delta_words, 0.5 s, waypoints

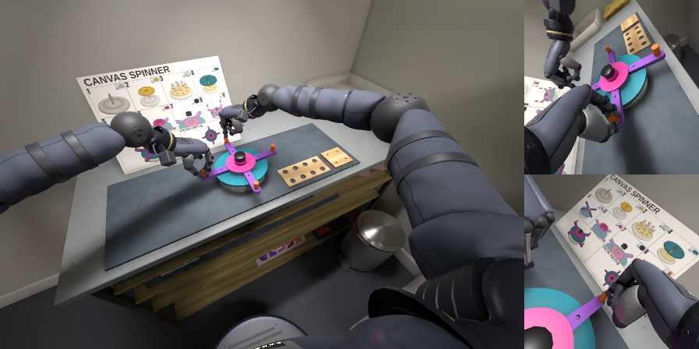R -125 413 576, -27 96 5, -83 -26 49, 0, tips 21 44 81, 17 49 125, 6 44 75, -10 40 66, -22 39 59. L -180 426 408, 1 100 2, -72 2 -69, 6, tips 15 -36 124, 23 -55 125, 6 -58 125, -10 -43 56, -22 -42 50. Base. Camera 1361, 0 73 68, 100 0 0

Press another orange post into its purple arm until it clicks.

R right 4 down 34 tipnear 1 tipright 2t500500500i500497499m500500500r500500500l500500500 L left 2 down 12 away 3 tipnear 1 close 6t502485495i499506498m499507498r500500500l501501501 B500500500
